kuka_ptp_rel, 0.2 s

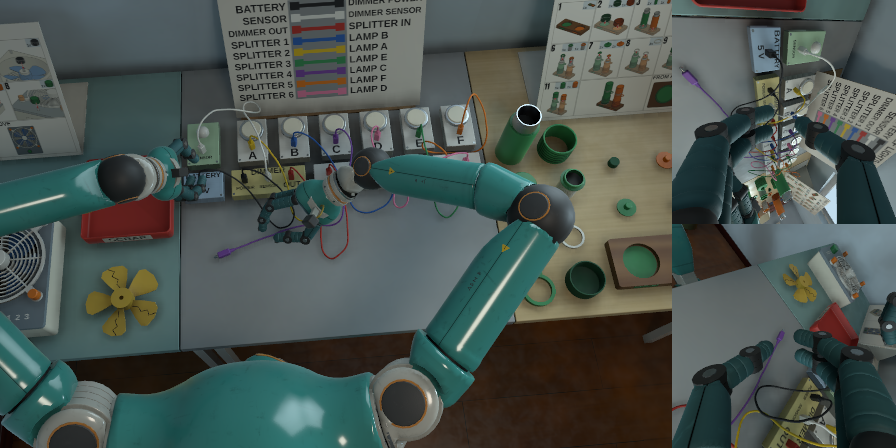R joints 129 75 -112 115 -18 37 138, 428 -42 152, -17 78 -61, 56 58 59, 21, tips 0 -20 145, 12 18 146, -12 19 147. L joints 147 72 -110 120 -91 48 77, 534 95 212, 46 -29 -84, 87 0 48, 21, tips 0 20 146, 12 -18 147, -12 -19 147. Torso joints 391. Base. Camera -19 -120 1270, 37 -3 -93, -8 -100 0

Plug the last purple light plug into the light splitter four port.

R: PTP_REL {A1 -3.27, A2 -8.47, A3 1.12, A4 -3.06, A5 4.18, A6 -3.81, A7 3.77}
R: GRIP(21.0)
L: PTP_REL {A1 -0.05, A2 9.30, A3 1.09, A4 2.65, A5 5.28, A6 1.64, A7 -21.07}
L: GRIP(21.5)
